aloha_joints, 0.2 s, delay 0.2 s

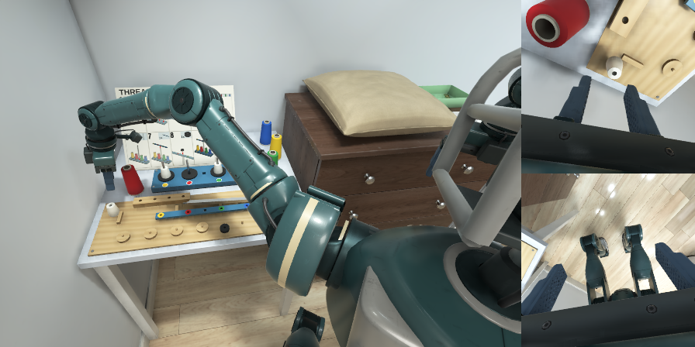R joints 123 19 -87 100 -57 97 -97, 352 -21 1063, 0 0 -100, 0 -100 0, 110. L joints 145 58 91 56 29 63 -135, 51 805 887, -14 10 -99, -57 -82 0, 42. Torso joints 283. Base. Camera -216 168 1417, 66 35 -66, 50 -87 4
[2.535, 1.012, 1.593, 0.972, 0.499, 1.100, -2.357, 0.38, 2.146, 0.338, -1.524, 1.738, -0.991, 1.702, -1.688, 1.00, 0.283, 0.000, 0.000, 0.000]

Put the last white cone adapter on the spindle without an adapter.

[2.514, 1.106, 1.629, 0.997, 0.496, 0.961, -2.393, 0.38, 2.146, 0.339, -1.524, 1.739, -0.991, 1.701, -1.688, 1.00, 0.283, 0.000, 0.000, 0.000]
